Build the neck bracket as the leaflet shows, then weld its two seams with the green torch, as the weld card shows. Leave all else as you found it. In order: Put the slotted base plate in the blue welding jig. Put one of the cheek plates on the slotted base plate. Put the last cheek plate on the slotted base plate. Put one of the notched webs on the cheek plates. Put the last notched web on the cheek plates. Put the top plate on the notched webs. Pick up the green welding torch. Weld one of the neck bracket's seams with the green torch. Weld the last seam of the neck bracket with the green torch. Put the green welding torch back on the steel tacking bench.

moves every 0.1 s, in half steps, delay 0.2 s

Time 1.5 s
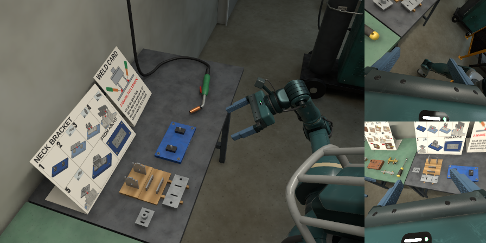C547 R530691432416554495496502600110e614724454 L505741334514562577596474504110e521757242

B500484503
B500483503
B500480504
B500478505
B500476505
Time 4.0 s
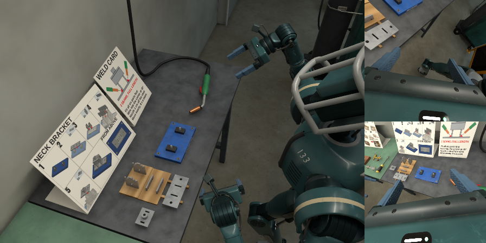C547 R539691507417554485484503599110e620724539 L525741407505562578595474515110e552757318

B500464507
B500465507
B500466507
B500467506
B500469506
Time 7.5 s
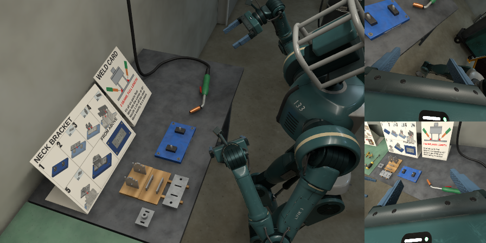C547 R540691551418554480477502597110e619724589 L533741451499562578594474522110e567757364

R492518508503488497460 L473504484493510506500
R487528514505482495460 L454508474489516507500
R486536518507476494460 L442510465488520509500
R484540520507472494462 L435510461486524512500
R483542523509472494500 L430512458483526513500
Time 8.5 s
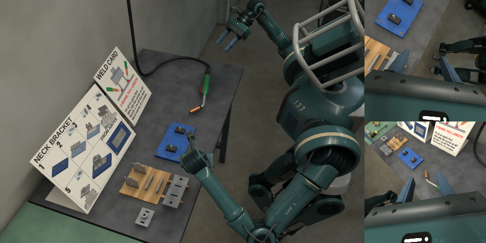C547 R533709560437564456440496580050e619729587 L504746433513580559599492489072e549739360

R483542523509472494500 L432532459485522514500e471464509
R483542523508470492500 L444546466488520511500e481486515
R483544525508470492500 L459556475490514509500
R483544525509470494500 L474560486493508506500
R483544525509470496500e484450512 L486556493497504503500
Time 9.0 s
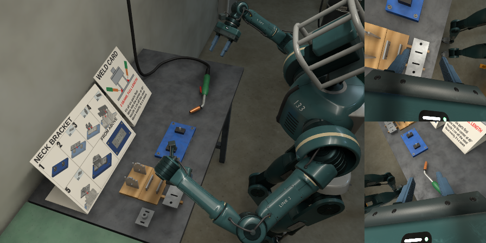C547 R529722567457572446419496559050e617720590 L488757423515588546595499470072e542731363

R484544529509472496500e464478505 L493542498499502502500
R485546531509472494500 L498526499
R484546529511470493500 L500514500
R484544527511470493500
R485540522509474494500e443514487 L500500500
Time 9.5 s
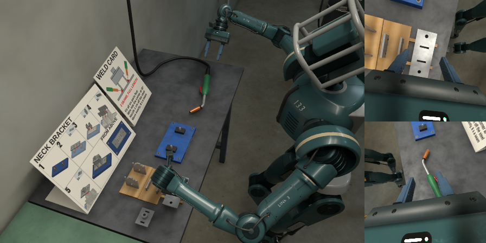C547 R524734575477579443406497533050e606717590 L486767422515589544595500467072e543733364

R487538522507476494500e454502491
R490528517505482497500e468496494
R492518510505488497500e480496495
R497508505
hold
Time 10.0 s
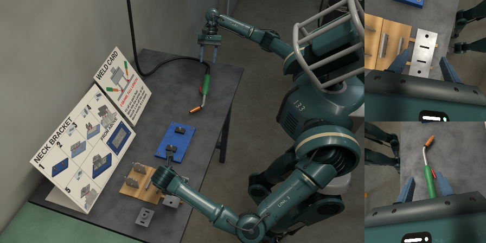C547 R521742579493583444401500513050e594718588 L486767422515589544595500468072e543733363

hold
hold
L501520504
L502542508500502500500
L502554508
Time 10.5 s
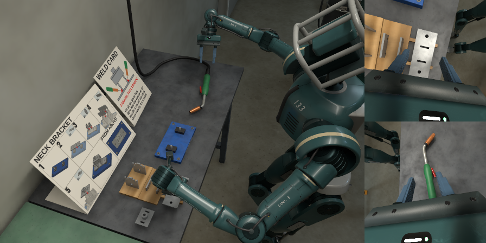C547 R521743580493583445401500513050e594718588 L486768422515589544595500468072e543734364

L501554504
L500544502
L500530500
L498514500
L500504500
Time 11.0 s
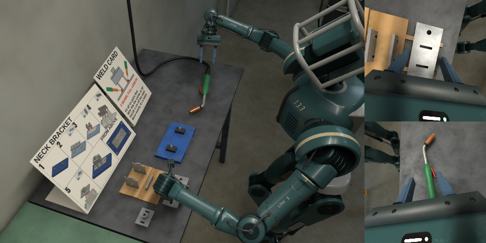C547 R521743580493583445401500513050e594718588 L487781423515589544594500467072e545738365

hold
L500500500500500500460
L500500500500500500460
L500500500500500500460
L500500500500500500460
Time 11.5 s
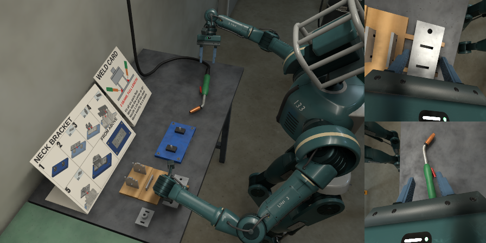C547 R521743580493583445401500513050e594718588 L487781423515589544594500467067e545738365

L500500500500500500490
L500500500500500500490
L500496500500500500490
L500482500
L501466504
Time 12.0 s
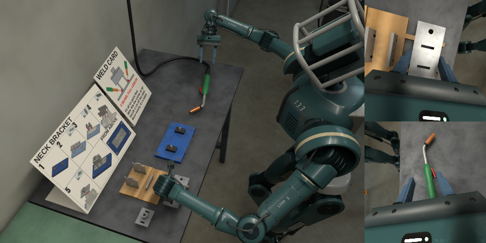C547 R521743580493583445401500513050e594718588 L487781423515589544594500467060e545738365

L501460520
L498460542
L498466568
L497468589
L499474603e470500569
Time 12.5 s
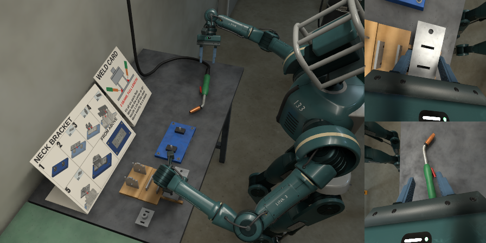C547 R521743580493583445401500513050e594718588 L486772432515589543594500467060e541736369

L498478608
L496484610
L496490610
L498496610500498500500
L498498608
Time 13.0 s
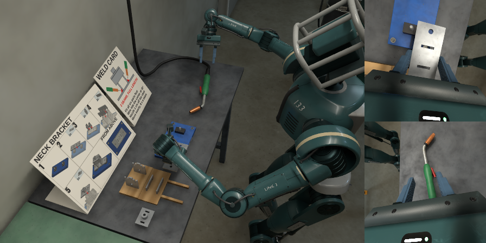C547 R521743580493583445401500513050e594718588 L485768462516589543594500467060e533734390

L498500599
L498500585
L497506556
L497514528
L498510509
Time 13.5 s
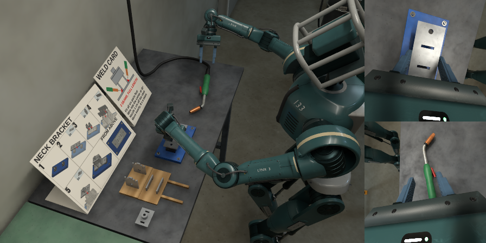C547 R521743580493583445401500513050e594718588 L485769486515589543594500467060e530729410

L500502502
hold
hold
L500506500
L498514500
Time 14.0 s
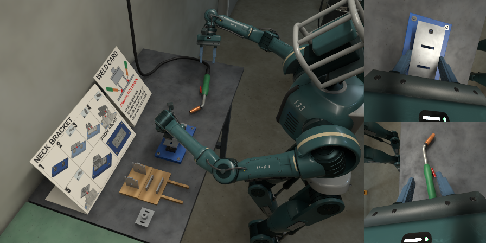C547 R521743580493583445401500513050e594718588 L485771487515589543595500467060e530729412

L498514500
L498510500500502502500
L500510498
L501512498
L500518498500498500500
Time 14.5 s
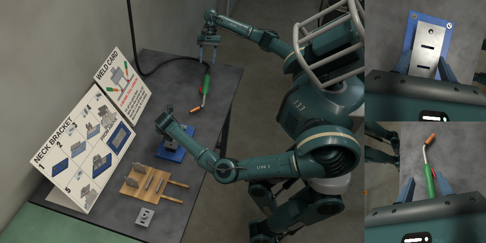C547 R521743580493583445401500513050e594718588 L484774487515589543594501466060e531730412

L498518500
hold
hold
hold
L500498500500500500500
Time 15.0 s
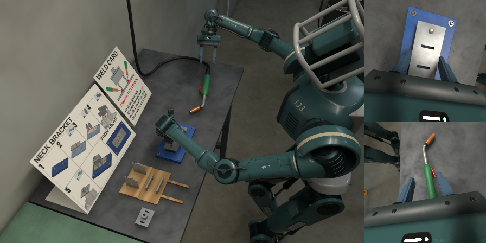C547 R521743580493583445401500513050e594718588 L485777487515589543594500467060e531731413

hold
hold
hold
L500500500500500500514
L500500500500500500512
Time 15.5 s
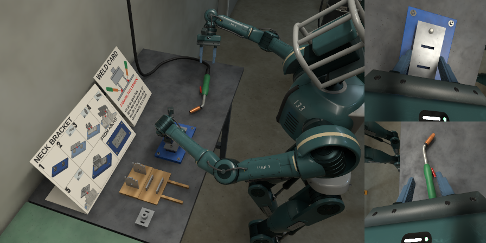C547 R521743580493583445401500513050e594718588 L485777487515589543594500466060e531731413

hold
hold
L500496500
L500480500
L498460499500498500460
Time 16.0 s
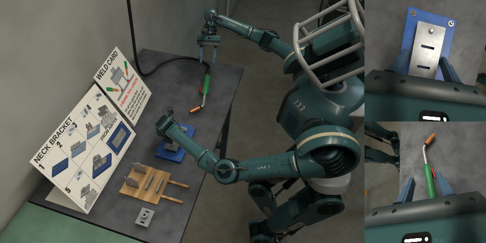C547 R521743580493583445401500513050e594718588 L485777487515589543594500466072e531731413

L497436497500496500460
L493432489500490500465
L483456482500478502500
L473482474502468500500
L470494470502466500500
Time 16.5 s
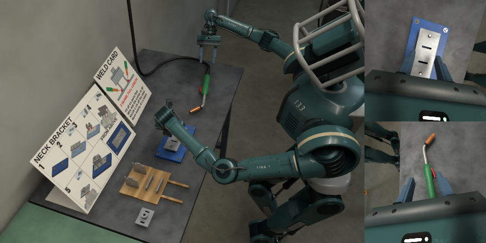C547 R521743580493583445401500513050e594718588 L483763486512589544596501473041e529727410

L470496468502464501500
L470496468502464501500
L470498468502464500500
L470498468502464500500
L469498466502462501500e507514478
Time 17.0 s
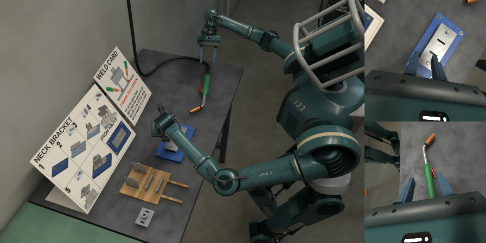C547 R521743580493583445401500513050e594718588 L474762477494588547600502509028e529729400

L469498466502464501500
L469498466502464500500
L469496466502464500500
L469496466502464501500
L469498466502464501500
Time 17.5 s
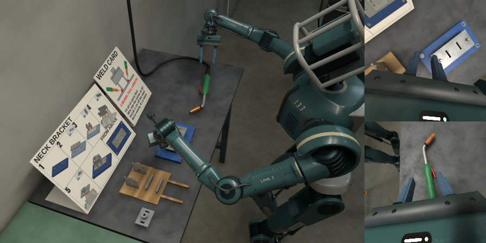C547 R521743580493583445401500513050e594718588 L465761467478587544590501543028e531731394

L469498465502464501500
L470498464500464500500
L471498466500462500500
L471498466502462501500
L470498464502464501500
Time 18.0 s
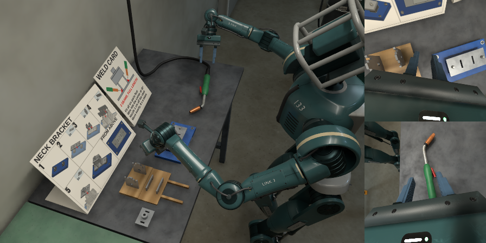C547 R521743580493583445401500513050e594718588 L457760458463586534570501572028e531731390

L470498462502464500500
L471496466502464500500
L474496469500468502500
L479498472500474502500
L485498479500480500500
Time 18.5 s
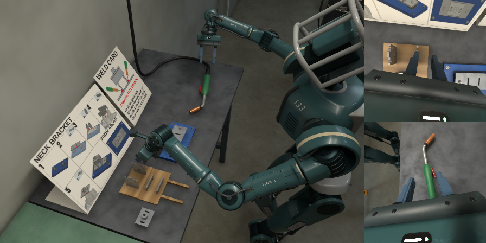C547 R521743580493583445401500513050e594718588 L449759448453585522542500591028e531731390

L491498488500488500500
hold
L500500498500498500500
hold
hold
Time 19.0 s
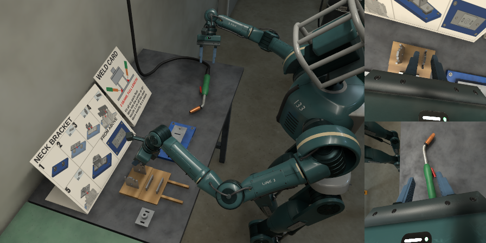C547 R521743580493583445401500513050e594718588 L447759445450585517532500595028e531730390

L501516504
L501534506500502500500
L501544504e510524506
L500542502
L500536502
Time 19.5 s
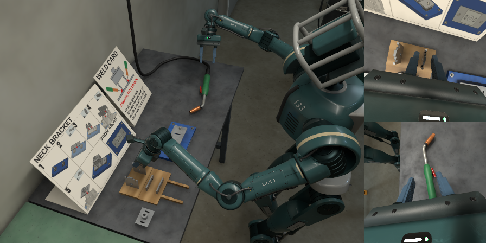C547 R521743580493583445401500513050e594718588 L447765446451585517533500594028e532733391

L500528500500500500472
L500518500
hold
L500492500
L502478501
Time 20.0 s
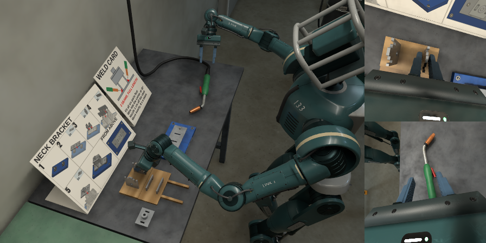C547 R521743580493583445401500513050e594718588 L447772446451585517533500594007e533735391

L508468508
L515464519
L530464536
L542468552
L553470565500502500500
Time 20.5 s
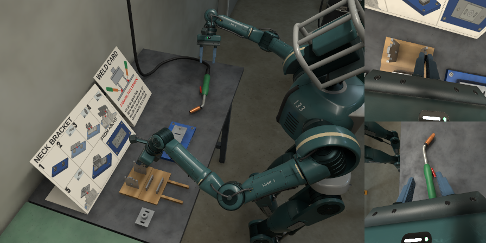C547 R521743580493583445401500513050e594718588 L451764450451585517533500595006e532734392

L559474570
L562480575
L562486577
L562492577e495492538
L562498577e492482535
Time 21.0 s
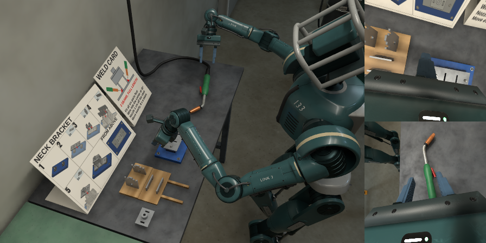C547 R521743580493583445401500513050e594718588 L467757470450585518533500594000e532734400

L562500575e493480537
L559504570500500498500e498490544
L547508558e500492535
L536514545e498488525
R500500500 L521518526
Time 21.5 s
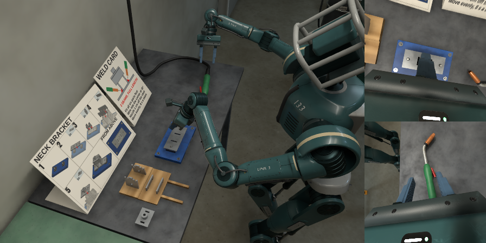C547 R521743580493583445401500513050e594718588 L482757489451585517533500594000e531731411

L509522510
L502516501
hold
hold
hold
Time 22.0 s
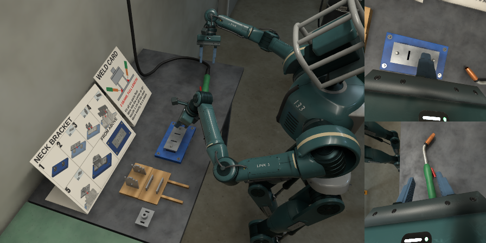C547 R521743580493583445401500513050e594718588 L485761493451585517533500594000e531731412

L488498486500500500528
L474494469
L459490450
L447488437
L441488428
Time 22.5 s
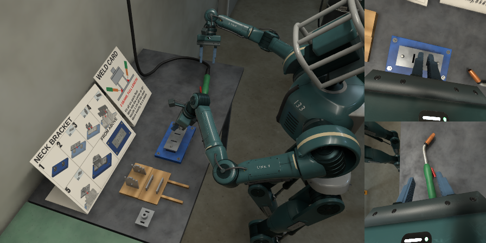C547 R521743580493583445401500513050e594718588 L480760486451585517533500594020e530730407

L440490424
L438494423
L438494425
L438498425
L438502425
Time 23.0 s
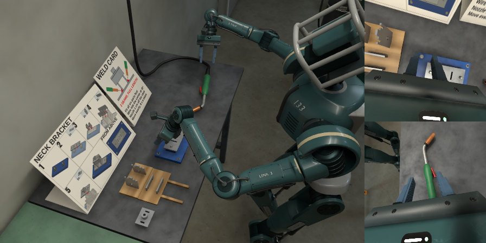C547 R521743580493583445401500513050e594718588 L463758466451585517533500594028e529727394

L441506428
L447508437500500502500
L461506452
L476504469
L488502484
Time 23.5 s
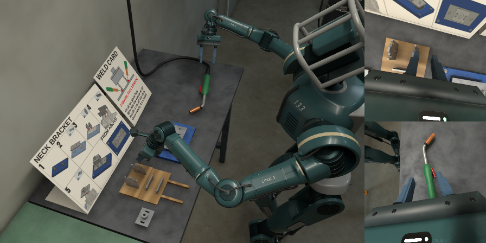C547 R521743580493583445401500513050e594718588 L449759448451585518534500594028e529725387

hold
hold
hold
L499506496506498499500
L496512493513498495500
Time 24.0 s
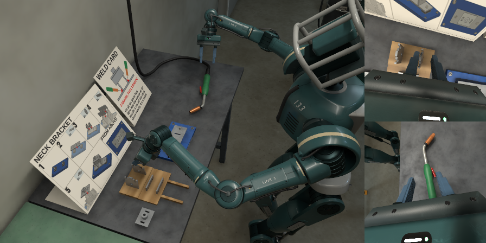C547 R521743580493583445401500513050e594718588 L447760446451585517534500594028e529724386

L495520489517500494500
L498526490517500494500
L499534496511500495500
L500540502506500499500
L501536504
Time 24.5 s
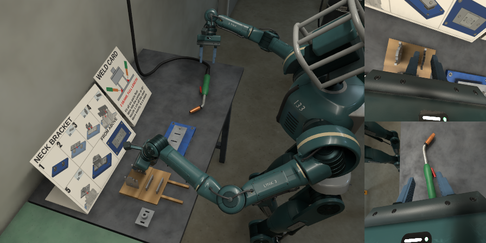C547 R521743580493583445401500513050e594718588 L447766444455585528532486594028e531728384

L501528504
L500514502
hold
hold
L500500500500500500472
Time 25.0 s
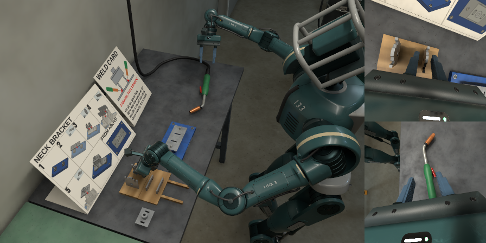C547 R521743580493583445401500513050e594718588 L447772444454584529532486593028e532731384

hold
hold
hold
hold
hold
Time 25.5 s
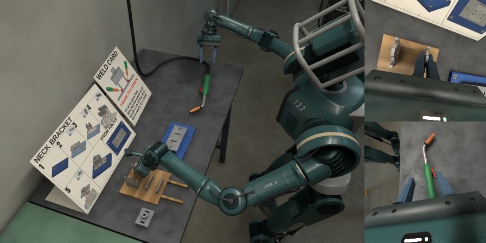C547 R521743580493583445401500513050e594718588 L447772444454584529533486593005e532731384

L500498498
L499484496
L501470498
L510462508498500500500
L520464524494500501500
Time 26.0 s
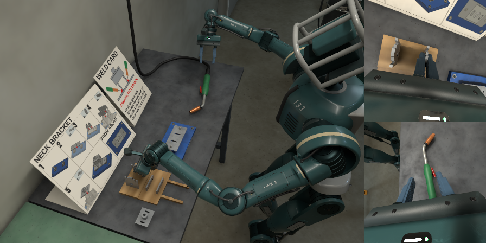C547 R521743580493583445401500513050e594718588 L447769444454584529532486594005e532730384

L533466543490500502500
L546468561490500502500
L554472569488502503500
L559476572488502503500
L560482576493500504500
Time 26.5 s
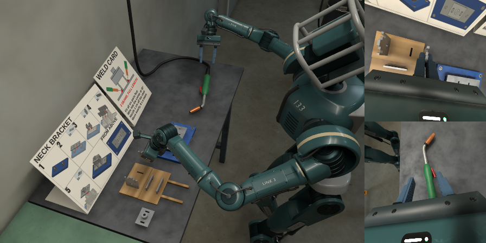C547 R521743580493583445401500513050e594718588 L457760457452585522533494594005e530727388

L560486576495500503500
L560492576496500501500
L562496577
L560502576498502499500e504510557
L557506572
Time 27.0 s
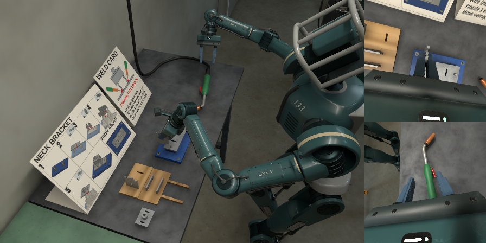C547 R521743580493583445401500513050e594718588 L473756478450585518533499594005e529727400

L548508560500500500500
L538510546
L523518527
L509522512
L502516501
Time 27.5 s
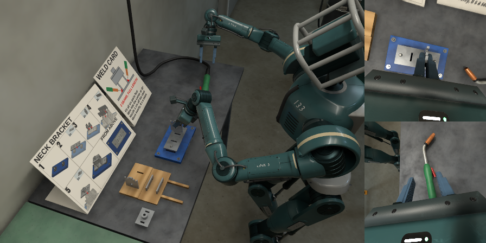C547 R521743580493583445401500513050e594718588 L485759492451585517534500594005e530729412

hold
hold
hold
L497502503
L495506503
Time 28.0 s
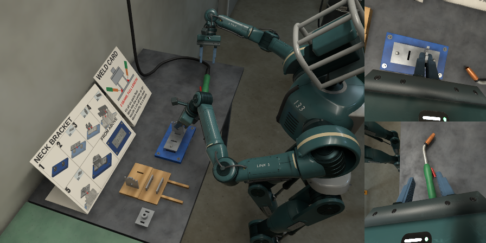C547 R521743580493583445401500513050e594718588 L485761493451585518534500594005e531730412

L497510503
L498510500
L500512500
L500514498
L500512498
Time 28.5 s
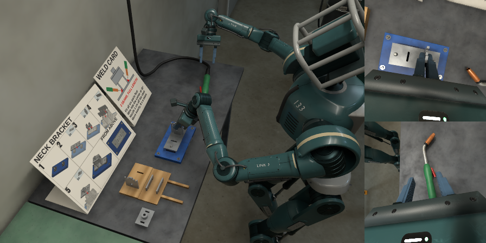C547 R521743580493583445401500513050e594718588 L485764493451585518534500594005e531731412

hold
L500502500
hold
L500502500500500500523
hold
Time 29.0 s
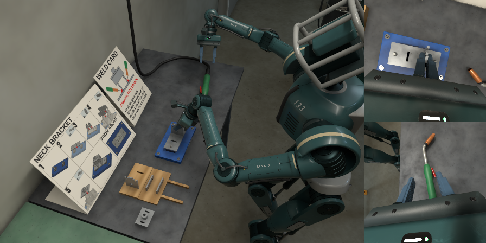C547 R521743580493583445401500513050e594718588 L484765493451585518534500594005e531732412

hold
hold
hold
hold
L500496500
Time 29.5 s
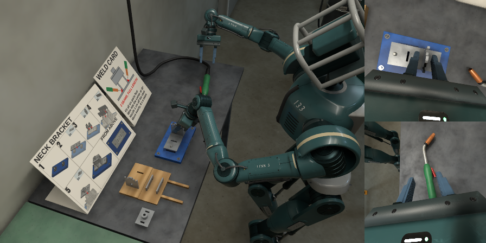C547 R521743580493583445401500513050e594718588 L484765493451585518534500594028e531732412

L500482500
L500464500
L497444497
L493436487
L476454463
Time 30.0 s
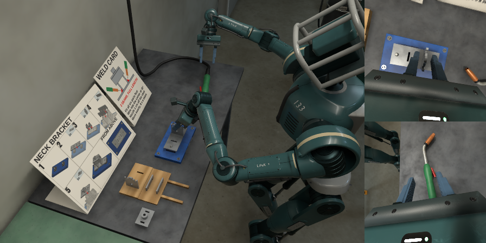C547 R521743580493583445401500513050e594718588 L484758493451585518534500594028e530729412

L458482440
L448500424
L445508419
L445512419500498500500
L443512419
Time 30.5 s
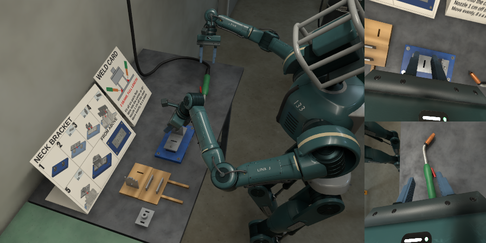C547 R521743580493583445401500513050e594718588 L473753476451585518534500594028e528726400

L445512419
L444512417
L444512417
L445512419
L445510419
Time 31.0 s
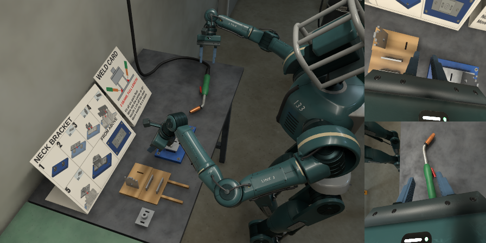C547 R521743580493583445401500513050e594718588 L458756454451585517533500594028e530725386

L445510421
L451508428500498502500
L458508438
L468506454
L480504470
